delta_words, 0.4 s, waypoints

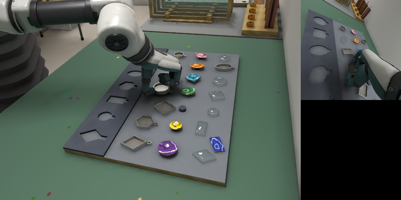R -1 368 546, 0 100 0, 82 0 58, 23, tips 17 20 106, 17 73 107, 6 44 69, -10 40 61, -21 39 55. Base. Camera 380, -5 59 81, 100 8 0

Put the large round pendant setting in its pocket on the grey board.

R left 3 up 25 away 19 tipaway 0 close 15t499502499i501496499m500500496r500501497l500501498 B500500500
